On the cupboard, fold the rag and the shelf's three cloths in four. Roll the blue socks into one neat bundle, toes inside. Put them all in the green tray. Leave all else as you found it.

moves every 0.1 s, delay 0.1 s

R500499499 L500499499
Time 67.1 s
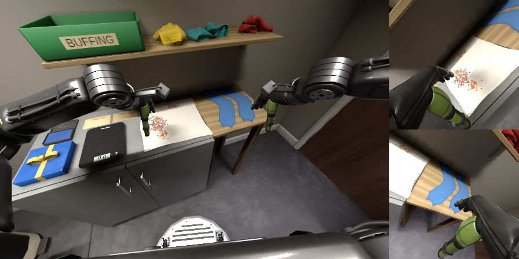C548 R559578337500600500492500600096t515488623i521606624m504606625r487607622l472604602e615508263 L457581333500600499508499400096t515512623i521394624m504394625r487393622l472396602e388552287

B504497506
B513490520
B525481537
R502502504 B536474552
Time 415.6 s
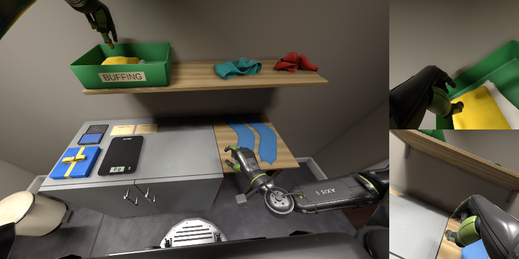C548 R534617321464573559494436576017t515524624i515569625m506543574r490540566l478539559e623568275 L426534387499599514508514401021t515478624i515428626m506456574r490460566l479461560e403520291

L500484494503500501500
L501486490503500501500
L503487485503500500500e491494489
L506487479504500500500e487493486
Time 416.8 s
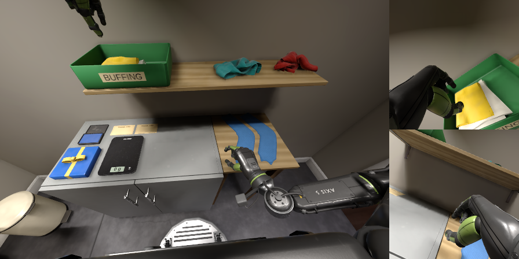C548 R534617321464573559494436576017t515524624i515569625m506543574r490540566l478539559e623569275 L434519364498595531508531405021t515478624i515428626m506456574r490460566l479461560e390516277

L500498497500500500500
hold
hold
hold
R500498503498500499500 L501499497
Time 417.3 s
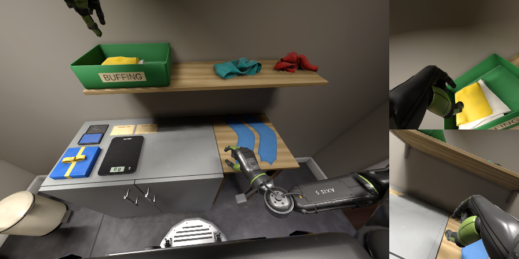C548 R534617321464573559494436576017t515524624i515569625m506543574r490540566l478539559e623569275 L434519363498595531508531405021t515478624i515428626m506456574r490460566l479461560e389516277

R500496508496501498500 L503499496500500499500
R500494514495502497500 L505500495500501497500
R500492519492502496500 L507501494499501497500
R500489522490502495500 L509501492499501496500e499498497
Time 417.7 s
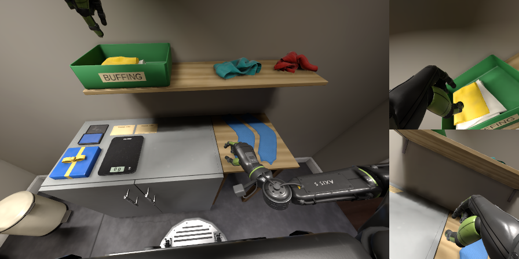C548 R534616326468578554494441581017t515524624i515569625m506543574r490540566l478539559e622566276 L436519362500595530508530405021t515478624i515428626m506456574r490460566l479461560e389516277

R501487521490502495500 L511500491499502495500
R501486518490502495500 L512501489498502494500
R501484516491502496500 L513502488498502494500
R501481514492501497500 L514502488498502493500
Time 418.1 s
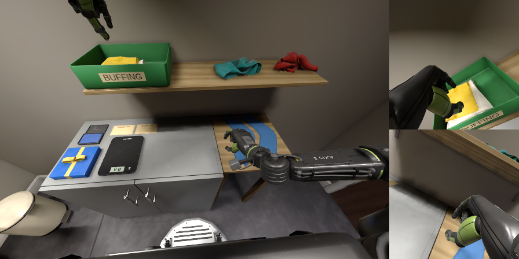C548 R534610334475587542493455589017t515524624i515569625m506543574r490540566l478539559e621559280 L442520358508596528508527404021t515478624i515428626m506456574r490460566l479461560e389516276

R502477511492501497500e499478504 L516502488498502492500e499501500
R502471509492501497500e499476502 L516502487498502492500
R502466508492501498500e500475500 L516502487499502492500
R502462507493501498500 L516503487498502492500
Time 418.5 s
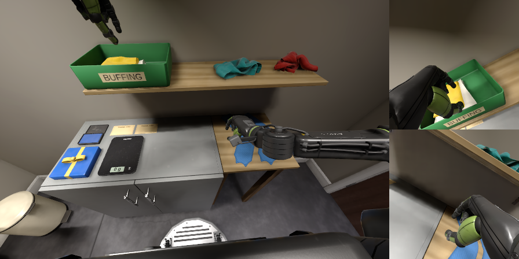C548 R535600339479593531492467594017t515524624i515569625m506543574r490540566l478539559e621550281 L449522352520595525508524403021t515478624i515428626m506456574r490460566l479461560e388517275

R502460506494500498500 L516502488498502492500
R502461506495500499500 L515503489498502491500
R502462506497500499500 L515503489498502491500
R503462505 L514504490498502492500
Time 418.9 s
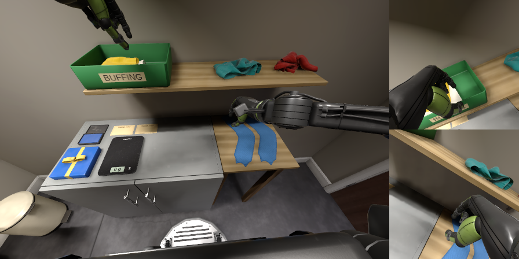C548 R536583342481595523492475596017t515524624i515569625m506543574r490540566l478539559e620541281 L456523348533592522508520402021t515478624i515428626m506456574r490460566l479461560e386519275

R503462504e499485496 L512504492498501492500
R504462504e498484496 L511504493498501492500
R504461504501500500500e497486497 L511505493498502492500
R503461503e498487497 L511505493499502490500
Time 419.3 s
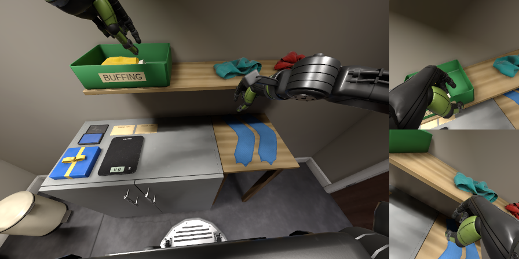C548 R538568344481596522492476597017t515524624i515569625m506543574r490540566l478539559e620534279 L462525345543589518509516402021t515478624i515428626m506456574r490460566l479461560e385521275

R504462503501501500500 L511507493498501489500
R504463504 L512509494498501489500
R504467504501500500500 L512510494498501489500
R504471505502500500500 L512510494498501488500
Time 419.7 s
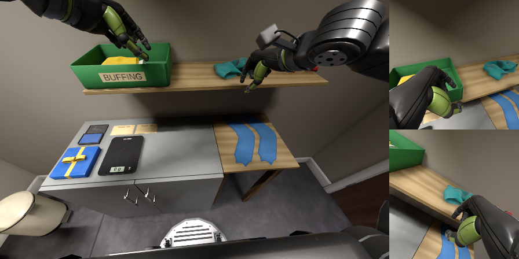C548 R540549346481595524492474596017t515524624i515569625m506543574r490540566l478539559e619529278 L469529342558580515509512401021t515478624i515428626m506456574r490460566l479461560e383525275

R505475506502500500500 L512510494498501488500
R505479510502500500500 L511510494498501488500
R506482514502500500500 L511510494498501488500
R506483520502500501500 L510511495498501489500e495509497
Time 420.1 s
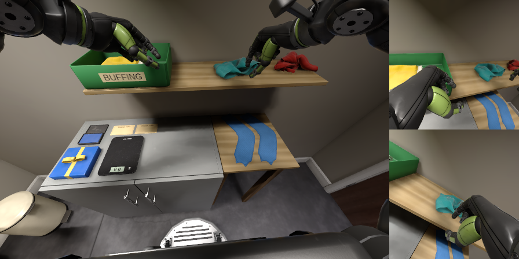C548 R542539350481595526492472596017t515524624i515569625m506543574r490540566l478539559e618526278 L474533339572568512510507401021t515478624i515428626m506456574r490460566l479461560e381531275

R506484525502500501500 L509510495498501490500
R506486527503500501500e493495507 L509509496498501491500
R506487528503500502500e493496507 L508508496498501491500
R506488526503500502500e493498508 L506507496499501492500
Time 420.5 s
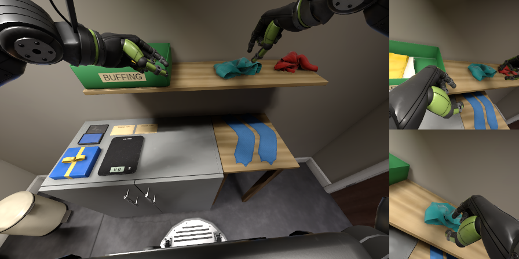C548 R545533362479593529492469595017t515524624i515569625m506543574r490540566l478539559e615524281 L479537338582557509509502400021t515478624i515428626m506456574r490460566l479461560e379535274

R505491523 L505505496499501494500t500499500i500501500
R504493517502500500500 L504503497499500496500
R502495511 L502502498500500498500
R501497504501500501500
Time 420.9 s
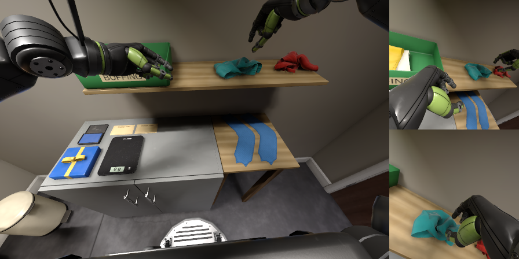C548 R547529371477592531492467594017t515524624i515569625m506543574r490540566l478539559e612523285 L481539337586550507508500400020t515478624i515428626m506456574r490460566l479461560e378538274

hold
hold
hold
L500499499
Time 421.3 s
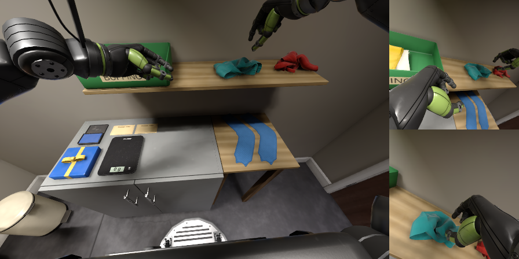C548 R547529372477592531492466594017t515524624i515569625m506543574r490540566l478539559e612523285 L481539337586550507508500400020t515477624i515428626m506456574r490460566l479461560e378538274

R500499499501499500500
R499500498502498500500
R499501496503496500500
R498502495504494500500
R497503493506492500500
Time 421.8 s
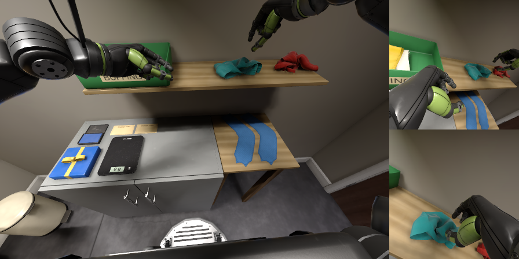C548 R547529372476591533489464593017t515524624i515569625m506543574r490540566l478539559e613524284 L481539337586550507508500400020t515477624i515428626m506456574r490460566l479461560e378538274

R497505493507490501500
R497506492508488501500
R497506492509487501500
R497507492509487501500
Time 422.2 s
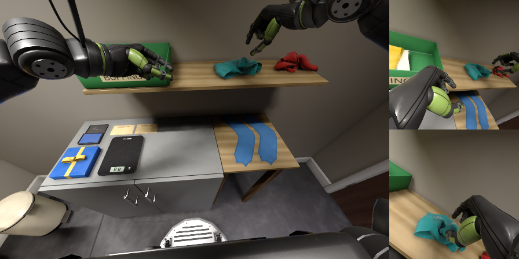C548 R545532369470587538476454586017t515524624i515569625m506543574r490540566l478539559e617530281 L481539337586550507508500400020t515477624i515428626m506456574r490460566l479461560e378538274

R496508492509487500500
R496507493509487501500
R496507493509487501500
R497507495508489501500
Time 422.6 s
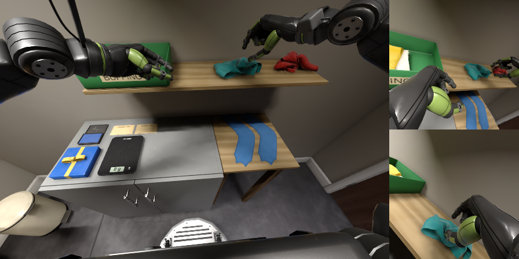C548 R543535367461581543461443572017t515524624i515569625m506543574r490540566l479539559e621537278 L481539337586550507508500400020t515477624i515428626m506456574r490460566l479461560e378538274

R497506496507490501500
R496507497506491501500
R496507499505492501500
R496506500504493501500e500506502
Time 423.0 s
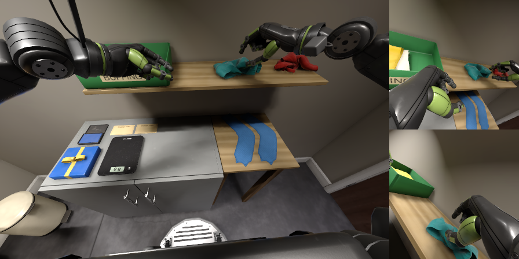C548 R542538366454577545452436560017t515524624i515569625m506543574r490540566l479539559e623542276 L481539337586550507508500400020t515477624i515428626m506456574r490460566l479461560e378538274

R496507500504493502500e500507502
R496508501505493503500e499511504
R496509502504493503500e498514506
R496508502504492503500e497513507
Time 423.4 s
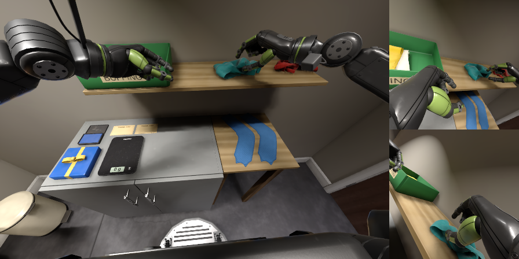C548 R540542366446571545447430548017t515524624i515569625m506543574r490540566l479539559e623546277 L481540337586550507508500400020t515477624i515428626m506456574r490460566l479461560e378538274

R496508502504493503500
R496507502504494503500
R496507502503494503500
R497506502503495503500
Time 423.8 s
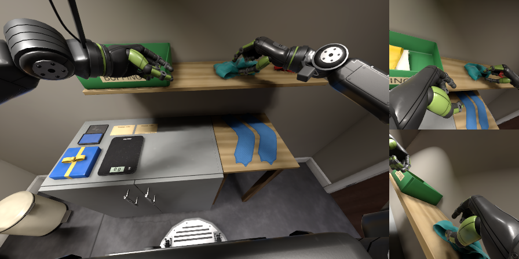C548 R538546368438566543446425538017t515524624i515569625m506543574r490540566l479539559e622551279 L481540337586550507508500400020t515477624i515428626m506456574r490460566l479461560e378538274

R497504501502496503500
R498503501502497502500t500503500i500498500
R498502500501498501500t501508499i501494499m500500498r500500498l500500499e496511505
Rt500503500i500499500m500500501r500500499l501500500
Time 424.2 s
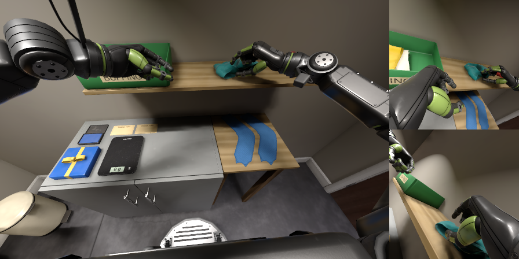C548 R537548369433562541447421532016t515525624i515569625m506543574r490540566l479539559e620557282 L481539337586550507508500400020t515477624i515428626m506456574r490460566l479461560e378538274

R499500499t500498500m500500501r500500501
Ri499503501r500500501l500500501
hold
hold
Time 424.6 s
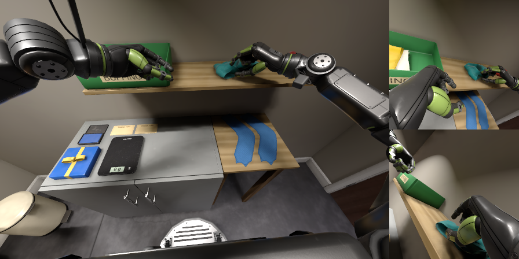C548 R536549369432562540447421531013t515527624i516568625m506543574r490540566l479539559e620558282 L481539337586550507508500400020t515477624i515428626m506456574r490460566l479461560e378538274

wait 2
R499498499
hold
R499499498
hold
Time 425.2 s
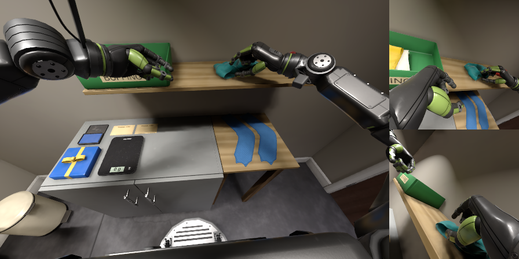C548 R536549369432562540447421531015t515526624i515569626m506543574r490540566l478539560e620558282 L481539337586550507508500400020t515477624i515428626m506456574r490460566l479461560e378538274

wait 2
R498500499
R497500499500499499500
R496501499
R496502500499500499500e497503504
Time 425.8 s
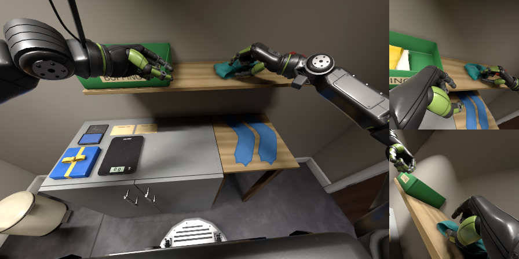C548 R536549369432562540446422531015t515526624i515569626m506543574r490540566l478539560e620558283 L481539337586550507508500400020t515477624i515428626m506456574r490460566l479461560e378538274

R495502500499500499500e497504504
R495501499499500499500e497502504
R494500500e497501504
R494499500e498499503
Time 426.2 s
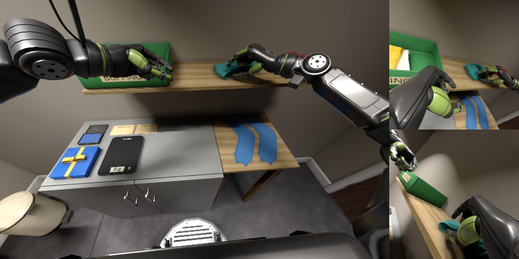C548 R534550369433563539445423532015t515526624i515569626m506543574r490540566l478539560e619559284 L481539337586550507508500400020t515477624i515428626m506456574r490460566l479461560e378538274

R494500500
R494499500
R494498501
R495498502
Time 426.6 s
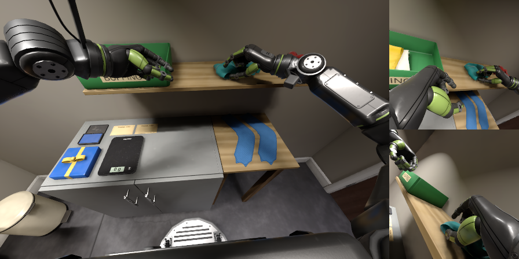C548 R532551370433564538445423532015t515526624i515569626m506543574r490540566l478539560e618559285 L481540337586550507508500400020t515477624i515428626m506456574r490460566l479461560e378538274

R495499501
R495499501
R494499501
R495499502
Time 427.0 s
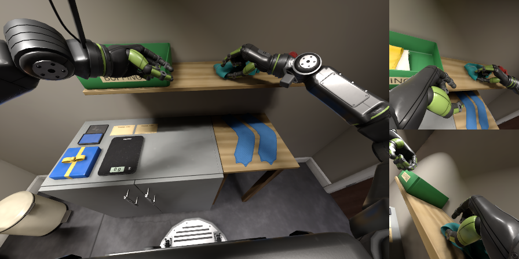C548 R529551371433564539445423532015t515526624i515569626m506543574r490540566l478539560e616559287 L481540337586550507508500400020t515477624i515428626m506456574r490460566l479461560e378538274

R495499502
R496499501
R497499501
R499498501
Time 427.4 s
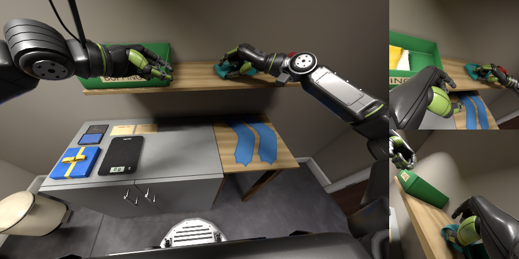C548 R527551372433564538445423532015t515526624i515569626m506543574r490540566l478539560e615559289 L481540337586550507508500400020t515477624i515428626m506456574r490460566l479461560e378538274

R500497501
R500495501
R500494500
R500494500
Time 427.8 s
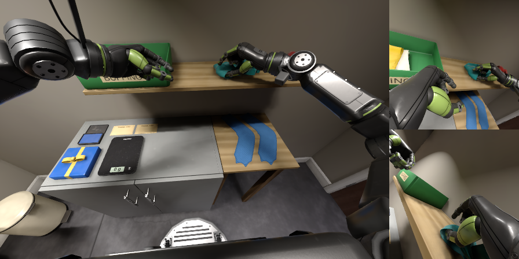C548 R527550373433564539445423532015t515526624i515569626m506543574r490540566l478539560e614559290 L481540337586550507508500400020t515477624i515428626m506456574r490460566l479461560e378538274

R501494501
R501494501
R501494501
R501495501
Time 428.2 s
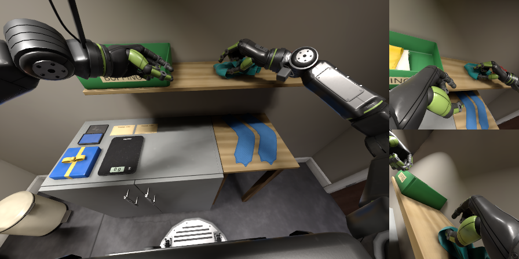C548 R528548374433564539445423532015t515526624i515569626m506543574r490540566l478539560e614558290 L481540337586550507508500400020t515477624i515428626m506456574r490460566l479461560e378538274

R501495501
R502494502
R503494502
R502496501
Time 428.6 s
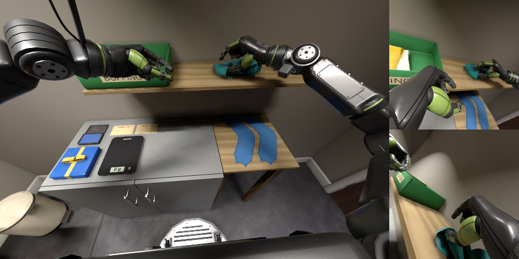C548 R528546375433564539445423532015t515526624i515569626m506543574r490540566l478539560e613557291 L481540337586550507508500400020t515477624i515428626m506456574r490460566l479461560e378538274

R501497500
R501498500
hold
hold
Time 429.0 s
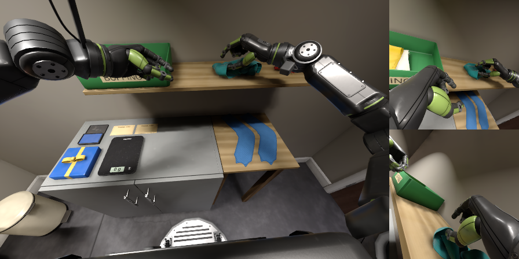C548 R529545376433564539445423532015t515526624i515569626m506543574r490540566l478539560e613557291 L481540337586550507508500400020t515477624i515428626m506456574r490460566l479461560e378538273

R499499499500499499500
R498499500
R497498501500498500500
R496499501500496500500
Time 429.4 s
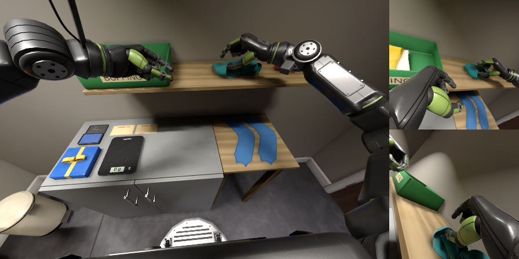C548 R529545376433564538444423532015t515526624i515569626m506543574r490540566l478539560e613557292 L481540337586550507508500400020t515477624i515428626m506456574r490460566l479461560e378538274

R496499501501495500500
R496498501501496500500
R496498501500496500500
R496498501500496500500
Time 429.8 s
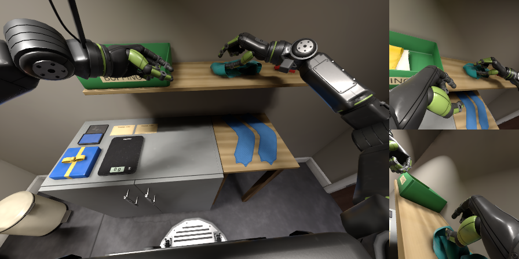C548 R527545377431564534442423527015t515526624i515569626m506543574r490540566l478539560e610558295 L481540337586550507508500400020t515477624i515428626m506456574r490460566l479461560e378538273

R497499501500497499500
R498499500
R499498499500499500500
hold
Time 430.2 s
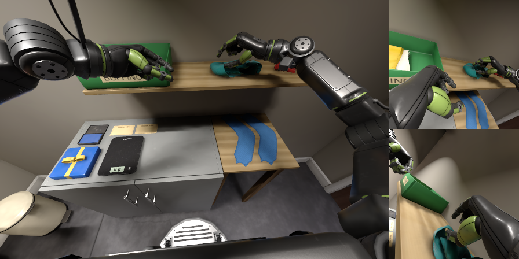C548 R526545378430565531440424525015t515526624i515569626m506543574r490540566l478539560e608558297 L481540337586550507508500400020t515477624i515428626m506456574r490460566l479461560e378538273

R500499499
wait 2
R499500499
R499501499
R499503499
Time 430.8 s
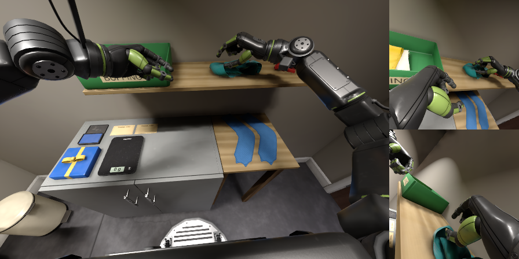C548 R526545378430564530441424525015t515526624i515569626m506543574r490540566l478539560e607559298 L481540337586550507508500400020t515477624i515428626m506456574r490460566l479461560e378538273

R499503500500501500500
R499503500
R499502500
R499500501
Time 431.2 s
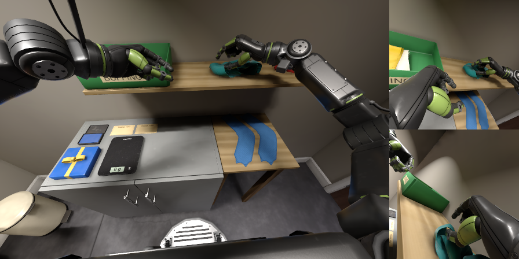C548 R526547378430565531441424526015t515526624i515569626m506543574r490540566l478539560e607560297 L481540337586550507508500400020t515477624i515428626m506456574r490460566l479461560e378538273

R498499502
R497499502
R496499502
R497499502
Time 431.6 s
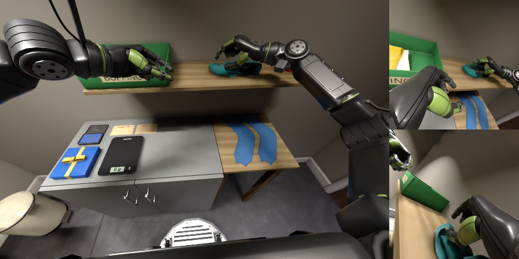C548 R525547380430564531441424526015t515526624i515569626m506543574r490540566l478539560e606560298 L481540337586550507508500400020t515477624i515428626m506456574r490460566l479461560e378538273

R497498502e497496503
R497498501
R498498500
hold
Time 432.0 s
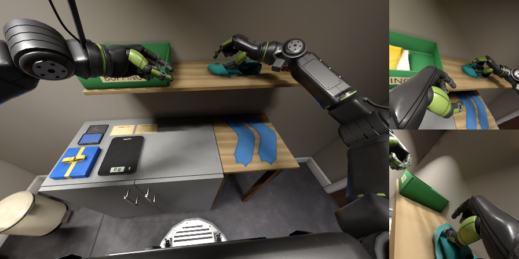C548 R523547381430565531441424526015t515526624i515569626m506543574r490540566l478539560e605559299 L481540337586550507508500400020t515477624i515428626m506456574r490460566l479461560e378538273

R500499499
R500499499
hold
Rt500504501i500494500
R501502499
R502505499t500505500i500493500
R502503499t500506500i501493500
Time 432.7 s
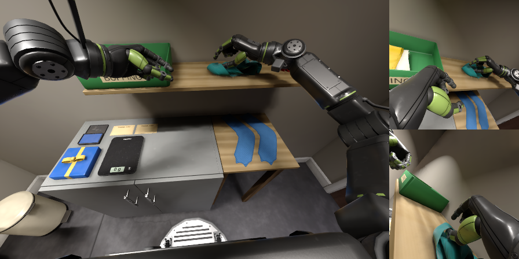C548 R523547381430564531441424526012t515528625i515566626m506543574r490540566l478539560e605559300 L481540337586550507508500400020t515477624i515428626m506456574r490460566l479461560e378538273

R501500499t500506500i501493500
Rt500505500i501493500
Rt500506500i501493500
Rt500506500i501493499
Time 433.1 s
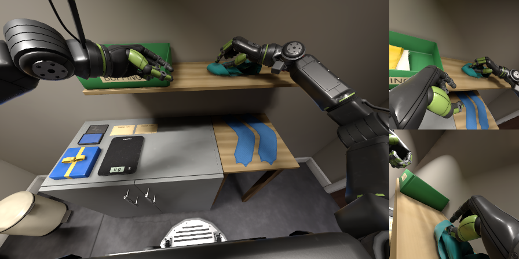C548 R524549381430564531441424526000t515535625i516556626m506543574r490540566l478539560e605560299 L481540337586550507508500400020t515477624i515428626m506456574r490460566l479461560e378538273

Rt500506499i501493498
Rt500507499
hold
Rt500507498i501494498
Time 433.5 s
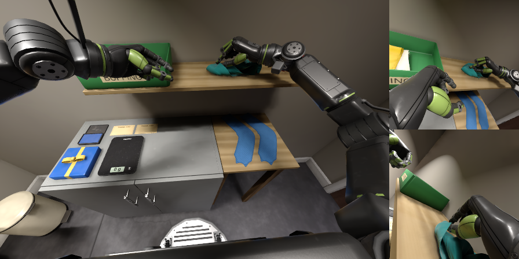C548 R524549381430564531441424526000t515539625i517553626m506543574r490540566l478539560e605560299 L481540337586550507508500400020t515477624i515428626m506456574r490460566l479461560e378538273

Rt501511496i502489496m500500497r500500497l501500498
Rt501514495i502485495
Rm500500497r500500497l501500497
Rm500500497r500500497
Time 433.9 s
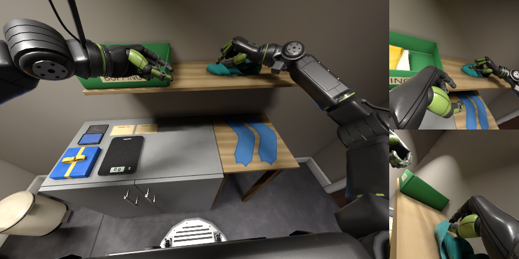C548 R524549381430564531441424526000t515539625i516552626m506543571r490540564l479539558e605560299 L481540337586550507508500400020t515477624i515428626m506456574r490460566l479461560e378538273

Rm500500497r500500497l500500498
Rm500500497r500500497l500500498
Rm500500497r500500497l500500498
R500498498m500500497l500501498
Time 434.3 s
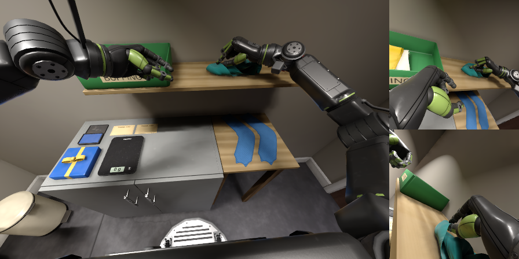C548 R524549381430564531441424526000t515539625i517552626m506543568r490540560l479539555e605560299 L481540337586550507508500400020t515477624i515428626m506456574r490460566l479461560e378538273

R500496498m500500497r500501498l500501498 L499500498500500499500
R500491497499502499500r500501498l500501498 L497502497
R499487496498503498500m500501498l500501498 L494503495
R499483495499503497500r499501499 L493504494
